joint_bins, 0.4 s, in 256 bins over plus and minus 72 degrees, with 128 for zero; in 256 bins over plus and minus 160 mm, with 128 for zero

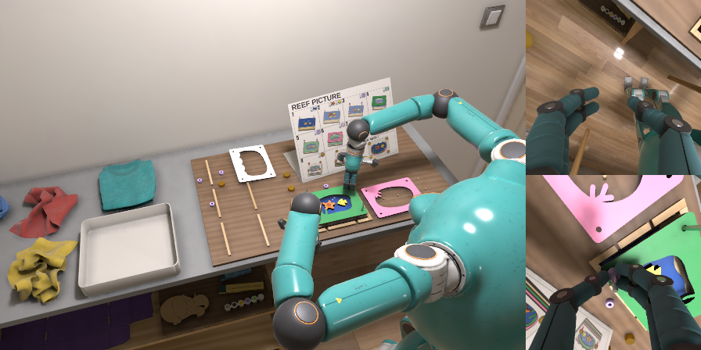R joints 85 51 -74 100 88 -81 -54, 462 -120 63, -3 5 -100, -50 87 6, 7, tips 0 -14 145, 12 11 146, -12 10 146. L joints 82 102 -62 137 -75 83 -33, 306 308 185, 0 0 -100, 0 -100 0, 38, tips 0 28 145, 12 -27 147, -12 -27 147. Torso joints 470. Base. Camera -108 813 1174, 52 -48 -71, -70 -72 -4

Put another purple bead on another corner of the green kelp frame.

128 128 128 128 128 128 128 30 128 118 130 128 137 131 128 137 131 128 128 128 128 128 128 128 78 128 128 128 128 128 128 128 128 128 128 128 128 128
